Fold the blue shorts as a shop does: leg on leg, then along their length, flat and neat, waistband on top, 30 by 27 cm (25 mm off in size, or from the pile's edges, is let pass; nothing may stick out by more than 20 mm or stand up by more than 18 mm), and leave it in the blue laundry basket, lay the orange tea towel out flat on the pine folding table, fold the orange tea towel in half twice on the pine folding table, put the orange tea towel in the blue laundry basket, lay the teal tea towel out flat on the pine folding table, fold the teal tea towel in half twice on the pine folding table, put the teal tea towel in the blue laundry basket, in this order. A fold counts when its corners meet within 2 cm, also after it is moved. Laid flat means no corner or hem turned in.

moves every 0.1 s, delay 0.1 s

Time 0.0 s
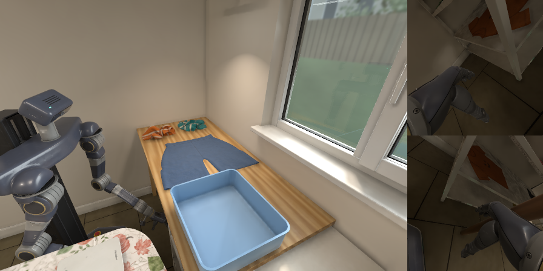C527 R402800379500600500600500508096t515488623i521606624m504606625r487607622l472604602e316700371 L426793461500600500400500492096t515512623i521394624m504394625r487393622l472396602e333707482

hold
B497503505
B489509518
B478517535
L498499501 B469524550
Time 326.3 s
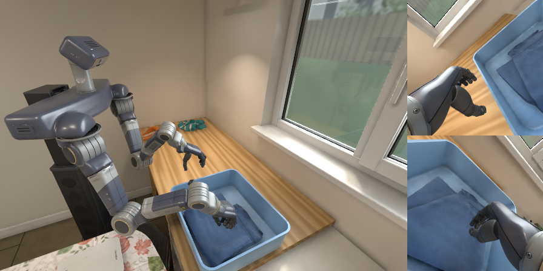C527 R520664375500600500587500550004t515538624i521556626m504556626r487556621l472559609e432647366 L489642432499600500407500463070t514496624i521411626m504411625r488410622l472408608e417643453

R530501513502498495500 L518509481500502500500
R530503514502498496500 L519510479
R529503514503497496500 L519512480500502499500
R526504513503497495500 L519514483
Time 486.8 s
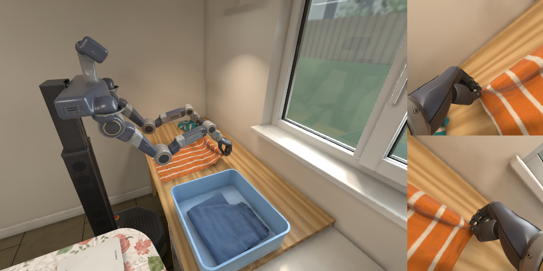C527 R531663502501600499591500542000t517545622i523557625m504552623r487551622l473552609e441639457 L498663572500600502409500458000t517459624i523448626m503455624r487453622l473451609e401638546

R485478491501500499500 L484478492499500498500
R483478491 L482478491
R481479490501500500500 L480479490500500499500
R478481488502500499500 L478480489501500499500
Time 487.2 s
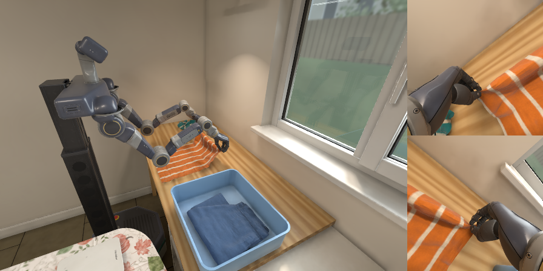C527 R524654498503600500591498542000t517545622i523557625m504552623r487551622l473552609e439641455 L491654568502600501409503458000t517459624i523448626m503455624r487453622l473451609e398641545

R476482486 L475482487500500498500
R473484484501500499500 L471484484500500498500
R470485483501500498500 L468485483501500498500
R467487482501500498500 L466487482501500498500
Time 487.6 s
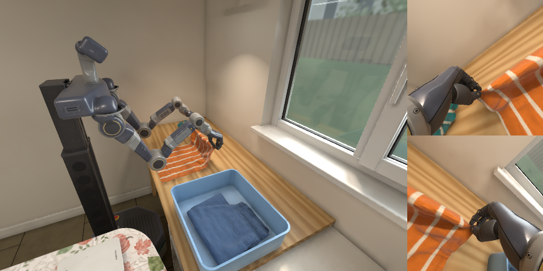C527 R513646492505600503591494541000t517545622i523557625m504552623r487551622l473552609e433646452 L480646562506600502409506458000t517459624i523448626m503455624r487453622l473451609e392646542

R464489482501500498500 L465489481501500498500
R464492481501500498500 L464492480501500498500
R464496480501500498500 L463496480501500498500
R464502480501500498500 L463502480501500498500
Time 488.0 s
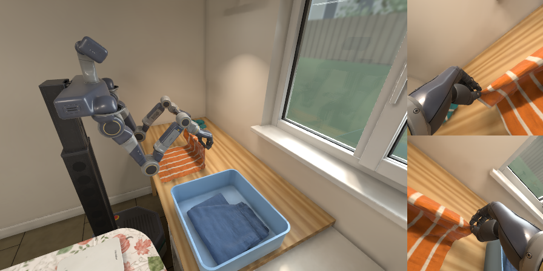C527 R498642484509599504591490541000t517545622i523557625m504552623r487551622l473552609e423652447 L464642554510599504410510458000t517459624i523448626m503455624r487453622l473451609e381652538

R464506481501500497500 L464507480501501498500
R465511481501500497500 L465511480502500498500
R466514481501500498500 L466514481501500498500
R468516482501500498500 L467516482501500497500
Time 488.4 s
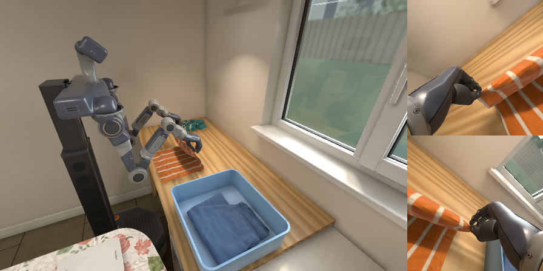C527 R484645477513599506590485541000t517545622i523557625m504552623r487551622l473552609e409656440 L450645547513599506410514459000t517459624i523448626m503455624r487453622l473451609e368656534

R471517483501500498500 L469517483
R473517485 L472517484501500499500
R475518487501500499500 L475518486501500499500
R477520488 L477520487
